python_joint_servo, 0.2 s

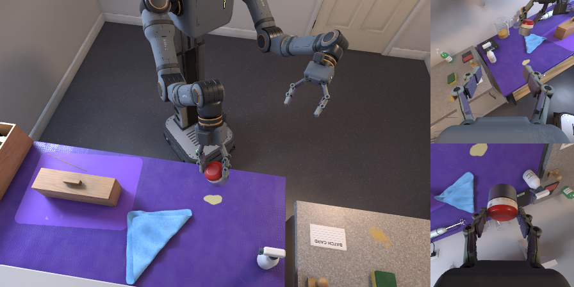R joints 52 19 84 3 -105 53, 668 -393 293, 48 -26 -84, 81 50 31, 61. L joints 55 -13 73 44 -85 122, 682 -67 357, 36 -83 -42, -93 -30 -21, 84. Torso joints 800. Camera 924 -610 1011, -39 33 -86, 60 80 3
right.servo_j([0.907, 0.330, 1.470, 0.050, -1.838, 0.925])
right.gripper.move(0.061)
left.servo_j([0.955, -0.220, 1.276, 0.777, -1.492, 2.134])
left.gripper.move(0.084)
torso.move(0.800)

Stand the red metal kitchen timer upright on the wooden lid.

right.servo_j([0.824, 0.483, 1.506, 0.122, -1.839, 0.993])
right.gripper.move(0.051)
left.servo_j([0.955, -0.220, 1.276, 0.776, -1.492, 2.135])
